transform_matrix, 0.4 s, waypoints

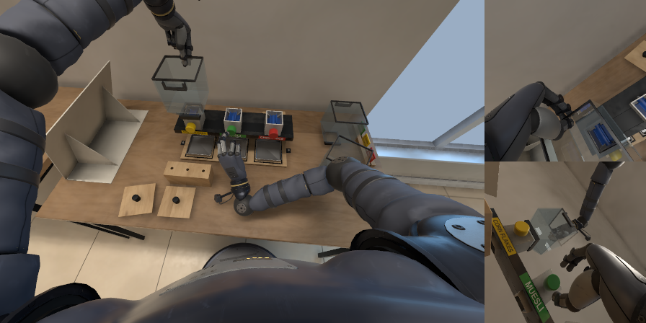R 507 -33 910, 97 -24 1, 11 49 87, 46, tips 15 16 124, 24 77 125, 7 78 125, -10 40 66, -22 39 59. L 704 73 1091, -22 9 -97, -94 25 24, 0, tips 15 -38 124, 23 -51 125, 6 -50 125, -10 -43 56, -20 -38 54. Base. Camera 119 -12 1406, 52 -8 -85, -16 -99 0
right matrix: 0.216 0.111 0.970 0.507 0.840 0.485 -0.243 -0.033 -0.497 0.867 0.012 0.910; gripper: 0.046; thumb: 0.015 0.016 0.124; index: 0.024 0.077 0.125; middle: 0.007 0.078 0.125; ring: -0.010 0.040 0.066; little: -0.022 0.039 0.059
left matrix: -0.268 -0.938 -0.220 0.704 -0.963 0.254 0.088 0.073 -0.027 0.236 -0.971 1.091; gripper: 0.000; thumb: 0.015 -0.038 0.124; index: 0.023 -0.051 0.125; middle: 0.006 -0.050 0.125; ring: -0.010 -0.043 0.056; little: -0.020 -0.038 0.054
base: 0.000 0.000 0.000

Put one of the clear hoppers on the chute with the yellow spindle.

right matrix: 0.217 0.110 0.970 0.507 0.840 0.486 -0.243 -0.033 -0.498 0.867 0.013 0.911; index: 0.024 0.078 0.125; middle: 0.007 0.078 0.126; little: -0.021 0.039 0.059
left matrix: -0.267 -0.937 -0.225 0.701 -0.963 0.253 0.088 0.074 -0.026 0.240 -0.970 1.081; gripper: 0.001; thumb: 0.020 -0.075 0.103; index: 0.019 -0.034 0.116; middle: 0.005 -0.033 0.114
